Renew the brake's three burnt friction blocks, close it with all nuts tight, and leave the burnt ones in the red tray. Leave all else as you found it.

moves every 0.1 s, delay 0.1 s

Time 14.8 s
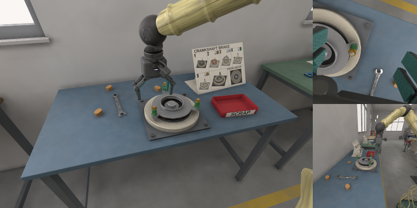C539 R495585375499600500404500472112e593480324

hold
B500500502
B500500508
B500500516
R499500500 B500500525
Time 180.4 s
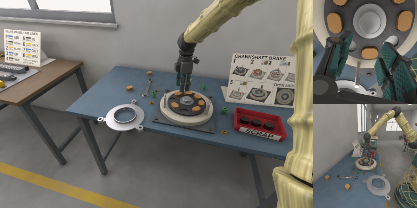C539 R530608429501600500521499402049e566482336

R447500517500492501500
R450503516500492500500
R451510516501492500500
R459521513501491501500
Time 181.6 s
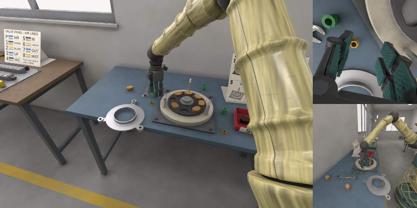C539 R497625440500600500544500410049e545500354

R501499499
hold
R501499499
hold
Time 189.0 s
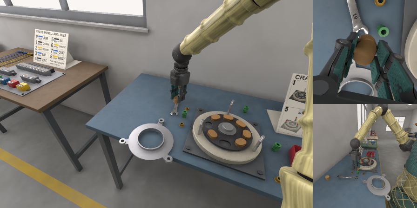C539 R528616412500600501571501429032e575483335

R543500463499486499500
R543500463499487499500
R542499462499487499500
R542500463500487500500
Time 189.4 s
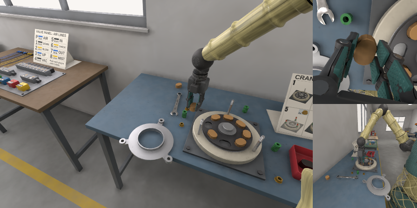C539 R546616396500600500583501445032e594480323

R538502467500488500500
R531504473499490499500
R519509484499494499500
R508513493
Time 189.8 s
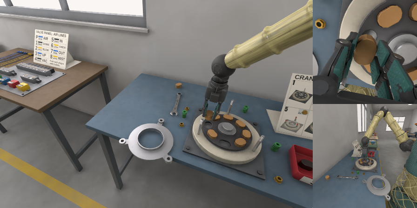C539 R561618384499600501591501459032e610479310

R503511498
R501504500500500499500
hold
hold
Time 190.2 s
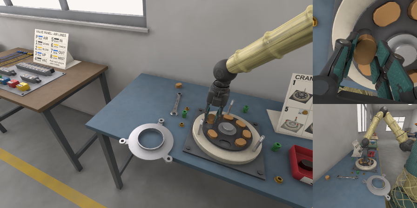C539 R562621382500600500592500460032e611480311

R499506501
R499513502
R498517502
R498516502
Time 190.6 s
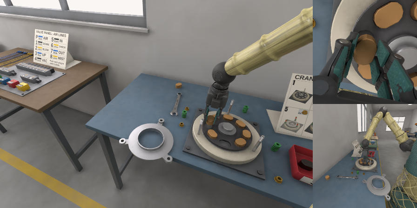C539 R562625383500600500592500460032e610481313

R499513500
R500511500
R500509500
R499508500
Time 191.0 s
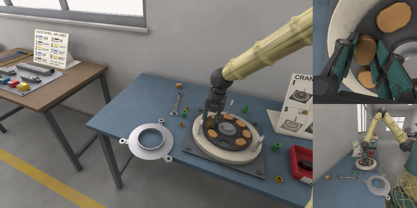C539 R562631383500600500592500460032e608483318

R499504500
hold
hold
R500501500500500500510
hold
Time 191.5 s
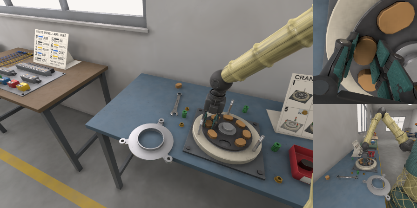C539 R562632383500600500592500460032e607484319

hold
R499500500
R499496500
R499488500
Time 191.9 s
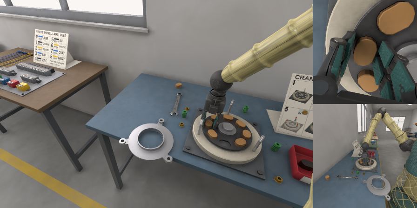C539 R562632383500600500592500460042e607484319

R499479503500500500507
R498471507500501500500
R495474519500503500500
R492485534500506500500
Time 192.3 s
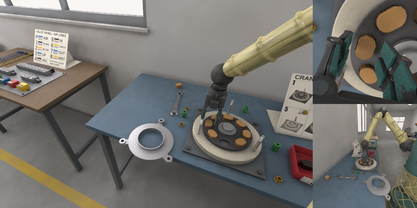C539 R561624385500600500591500459049e609482315

R490495546499507500500
R490499551499508500500
R489500552501509500500
R488500552501509500500
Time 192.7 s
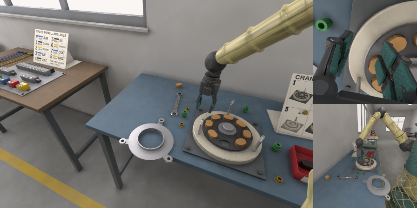C539 R558620402500600499587500450049e604485323

R488500552501509500500
R489500553501509500500
R489500552501508500500
R489500552501508500500
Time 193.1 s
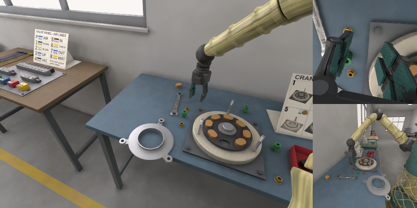C539 R553620425500600499579500439049e594493337

R488500553501509500500
R488500553501509500500
R489500552501509499500
R489500552502509499500
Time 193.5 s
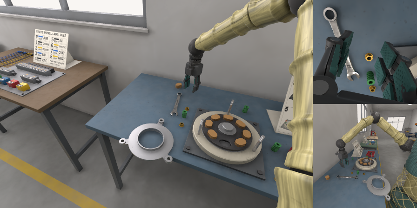C539 R548620448499600499571499429049e584503350

R488500553502509500500
R488500553501509500500
R489501552501508500500
R488502550502508499500
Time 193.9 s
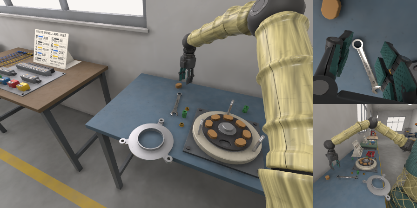C539 R543620471500600499561499420049e571518363

R490508543502507499500
R492519532501505500500
R496526520501503500500
R499525509
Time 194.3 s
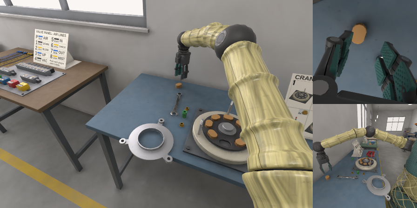C539 R539624489500600499552499415049e558540373

R499516502
hold
hold
R500500500
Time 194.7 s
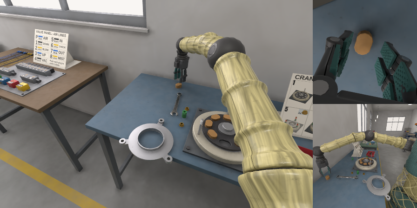C539 R539631491500600500551500414049e556547375

hold
R499503500
R498508499
R498514499
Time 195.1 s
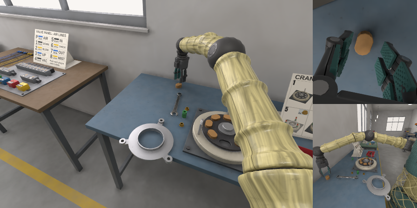C539 R539632491500600500551500414049e556547375

R498518500
R498517500
R499515500
R500510499
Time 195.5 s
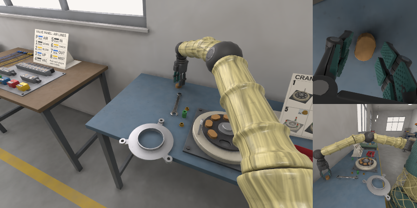C539 R538639491500600500551500414049e555551376

R500505499
R499500500
hold
R499499500500500500460
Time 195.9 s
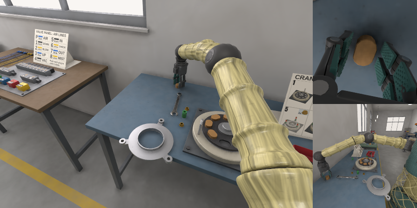C539 R538642491500600500551500414049e555553377

R500499500500500500460
R500499499500500500460
R500499499500500500467
hold
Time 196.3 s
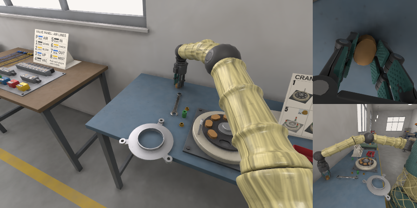C539 R538642491500600500551500414032e555553377

hold
hold
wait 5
R499491499
R499484499
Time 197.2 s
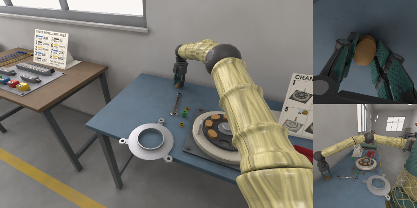C539 R538642491500600500551500414032e555553377

R500480500
R500483499
R499490500
hold
